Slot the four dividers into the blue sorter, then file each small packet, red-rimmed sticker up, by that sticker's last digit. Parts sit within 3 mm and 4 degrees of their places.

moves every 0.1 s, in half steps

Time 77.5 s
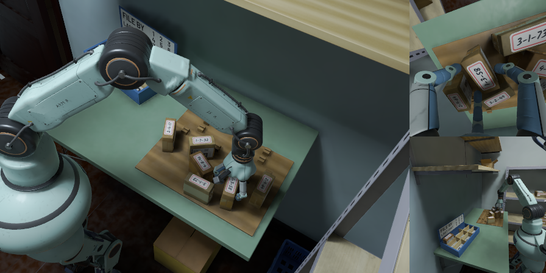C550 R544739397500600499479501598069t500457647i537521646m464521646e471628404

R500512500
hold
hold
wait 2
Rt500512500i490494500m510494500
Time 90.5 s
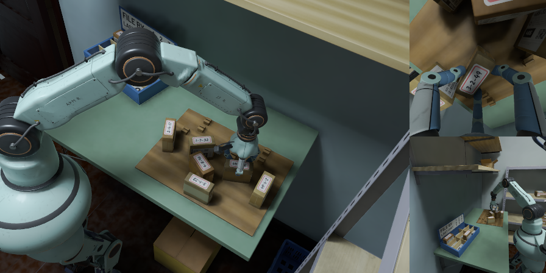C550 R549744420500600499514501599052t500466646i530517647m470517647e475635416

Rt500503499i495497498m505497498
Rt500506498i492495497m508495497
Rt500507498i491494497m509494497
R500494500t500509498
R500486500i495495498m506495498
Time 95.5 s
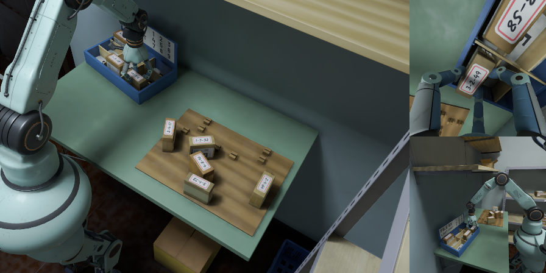C550 R456743519499600497568503573042t500467647i523515645m478515645e428621463

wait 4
Rt500504499i498497499m502497499
Rt500499500i499500500m501500500
Rt500498500i502501500m498501500
Rt500496500i504502500m496502500
Rt500494500i508503501m491504501
Ri510503501m490503501
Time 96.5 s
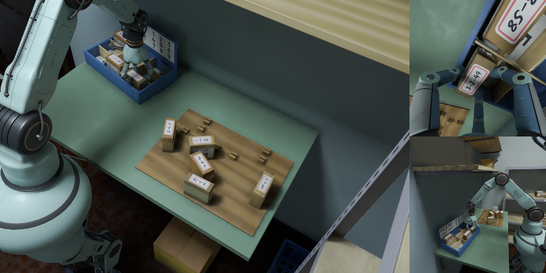C550 R456743519499600497568503573051t500463647i526518645m474518645e428621463

Rt500498500i507502501
Ri504501501m496501501
R500494500m498500501
R500482500
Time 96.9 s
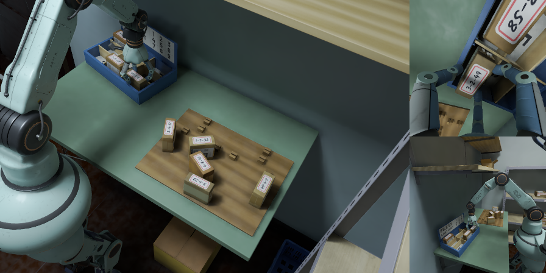C550 R456743519499600497568503573062t500461647i533520646m467520646e428621463

R501460496
R506438489
R516438465500498500500
R529454433500496500500
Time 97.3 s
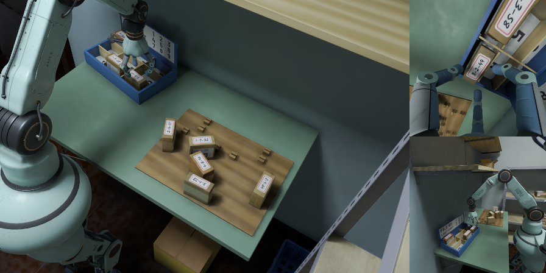C550 R458732515499600497568503573062t500461647i533520647m466520647e426615456

R540474412500496500500
R544482405500496500500
R544486402500494500500
R543488403499494499500
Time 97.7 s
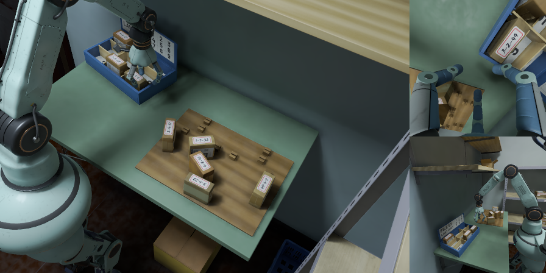C550 R466727498499600498566502575062t500461647i533520647m466520647e427607443

R544490405499494499500
R544492405499494499500
R543494403500494500500
R544492405500494500500
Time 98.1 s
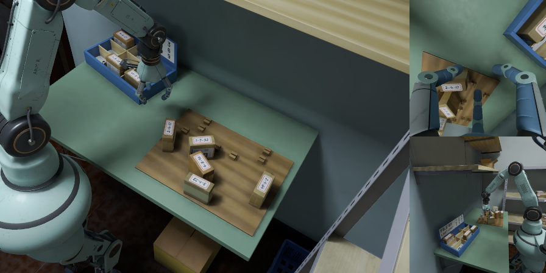C550 R476725474499600499562502579062t500461647i533520647m466520647e428603433

R544492405499494499500
R544492402499494499500
R544492405499494499500
R544492405499494499500
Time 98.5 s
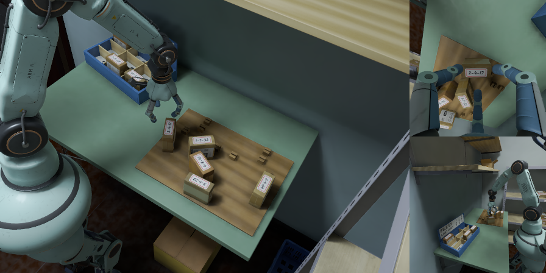C550 R486723453499600499558501582062t500461647i533520647m466520647e429600425

R544492405499494499500
R544492407499494499500
R544492405499494499500
R545492403497494500500
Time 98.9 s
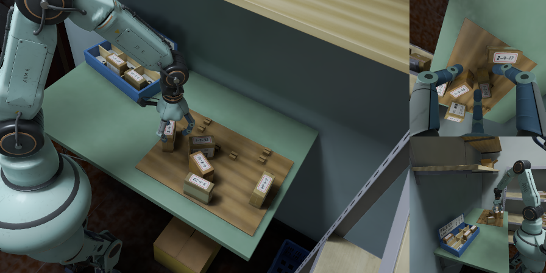C550 R496721431500600500554500584062t500461647i533520647m466520647e432600418

R545494406497494500500
R545494406499494499500
R543494406499494499500
R542496409499494499500
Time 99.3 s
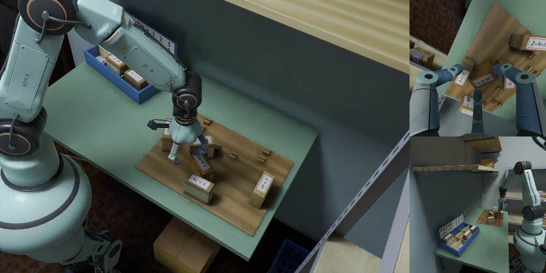C550 R505720410500600500550500587062t500461647i533520647m466520647e437601411

R540500417
R532502430500498500500
R523504449
R515508472
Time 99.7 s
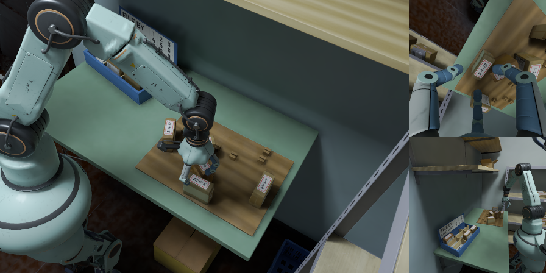C550 R512720395500600501548500588062t500461647i533520647m466520647e443604405

R509508486
hold
R500500500499500499500
hold
